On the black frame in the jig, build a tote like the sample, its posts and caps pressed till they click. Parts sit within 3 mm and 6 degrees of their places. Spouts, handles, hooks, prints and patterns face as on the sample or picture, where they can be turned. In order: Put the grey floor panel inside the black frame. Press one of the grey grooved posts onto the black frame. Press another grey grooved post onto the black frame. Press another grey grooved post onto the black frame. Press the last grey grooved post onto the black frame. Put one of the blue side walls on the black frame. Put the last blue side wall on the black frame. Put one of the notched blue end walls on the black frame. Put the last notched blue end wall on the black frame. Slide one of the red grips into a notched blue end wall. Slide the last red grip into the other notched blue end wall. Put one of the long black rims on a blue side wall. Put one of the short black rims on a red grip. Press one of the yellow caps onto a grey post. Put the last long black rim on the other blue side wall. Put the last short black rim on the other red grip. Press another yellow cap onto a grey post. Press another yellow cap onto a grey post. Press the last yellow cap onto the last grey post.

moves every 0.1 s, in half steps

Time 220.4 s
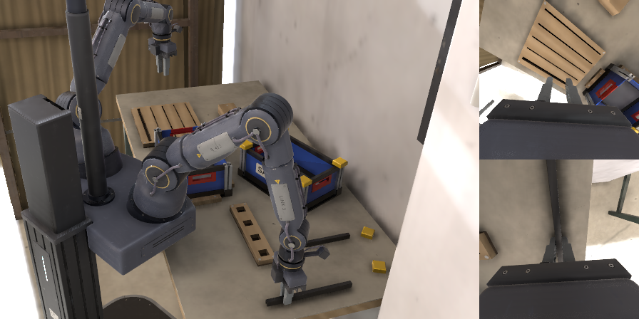C533 R544777504500600500534500406011e521644509 L433721733500600500575500433026e413637661

R496436509500496500500
R492416521500492500500
R484410540500486500500
R477418555502482500500
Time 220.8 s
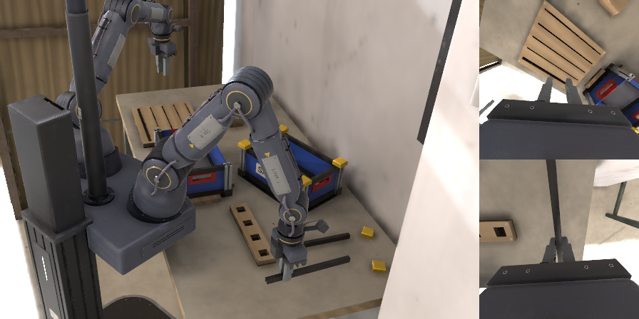C533 R542759511500600500541500409011e510631514 L433721733500600500575500433026e413637661

R472426568502478498500
R471438576502474500500
R469448584500472500500
R466458589500472500500
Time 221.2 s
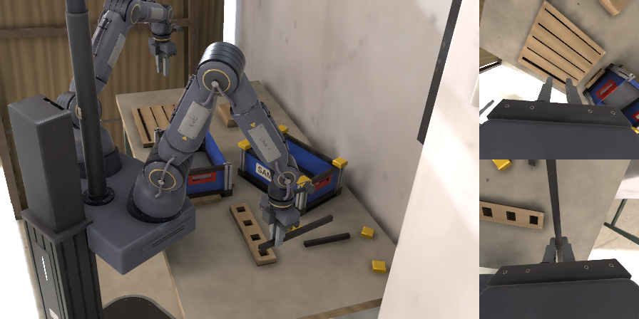C533 R536747526500600500557500418011e496621520 L433721733500600500575500433026e413637661

R464466591502470500500
R465472593502468500500
R465476595502468500500
R465480595502468500500
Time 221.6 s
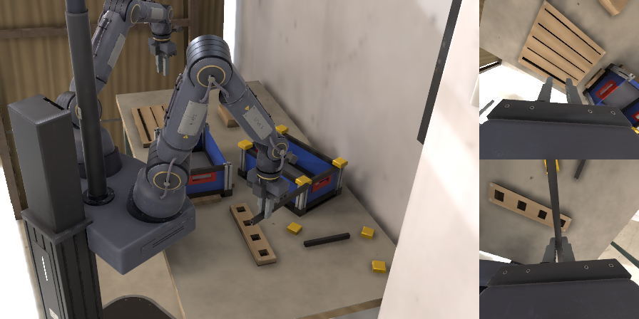C533 R528740546500600500574500433011e489618521 L433721733500600500575500433026e413637661

R462484596502468500500
R465488595504468501500
R462490598504466501500
R462492596502468498500
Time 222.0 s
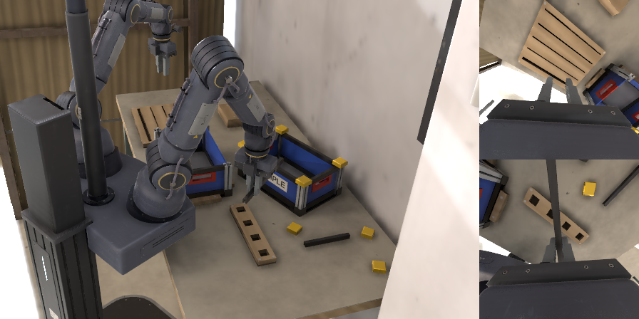C533 R519737571500600502590501457011e494619524 L433721733500600500575500433026e413637661

R464494597502468498500e553518529
R464494599502466500500
R464496597502468500500
R462496598502468500500
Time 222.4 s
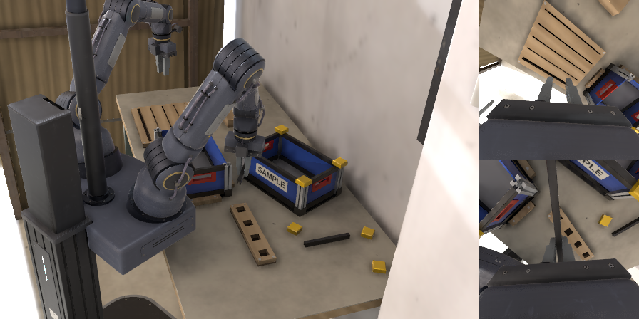C533 R512736590500600502598500478011e505623533 L433721733500600500575500433026e413637661

R462498596502468500500
R462500596502466500500
R462502596502466500500
R465504595502468498500
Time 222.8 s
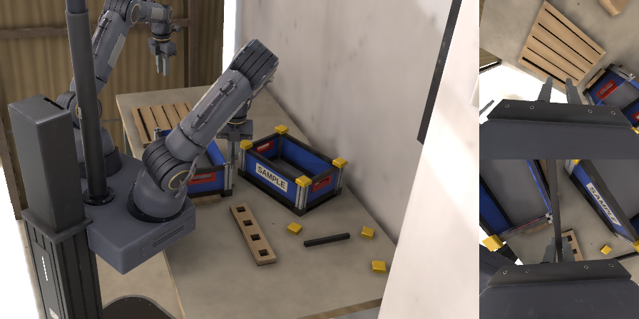C533 R503737614499600502600501506011e514629549 L433721733500600500575500433026e413637661

R464508597502468498500
R465512595502468500500e521546588
R467520583502472500500e516548581
R472528570502476500500
